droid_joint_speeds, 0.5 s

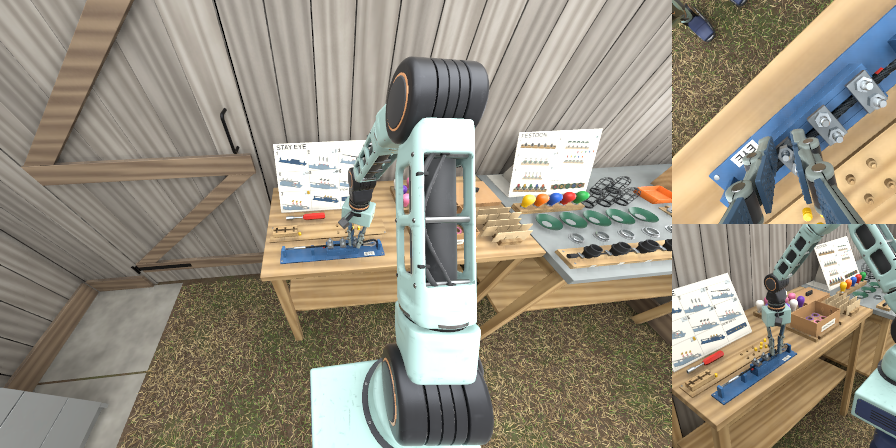R joints 6 38 7 107 -7 35 34, 509 -5 81, 1 0 -100, 48 88 1, 18. Torso joints 438. Base. Camera 0 125 725, 68 -8 -73, -12 -99 0

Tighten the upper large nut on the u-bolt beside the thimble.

[0.40, 0.06, 0.47, 0.00, -0.51, 0.07, -1.65, 0.87, 0.000, 0.000, 0.000, 0.000]
